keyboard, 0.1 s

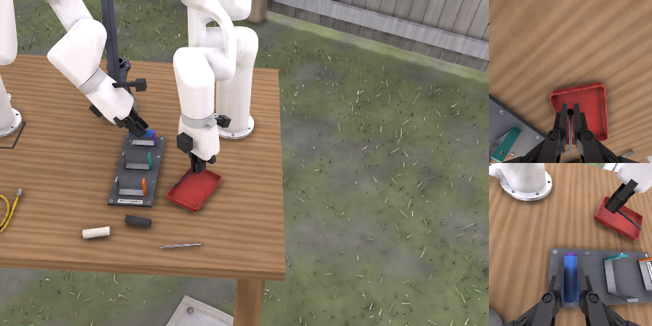R -238 924 1027, 64 75 -15, -2 -17 -98, 19. L -68 939 912, 0 100 0, 76 0 -65, 8. Camera 1816, 4 71 70, 100 -5 0

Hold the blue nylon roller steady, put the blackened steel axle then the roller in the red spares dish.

R> x19 L> f4 s1 x8
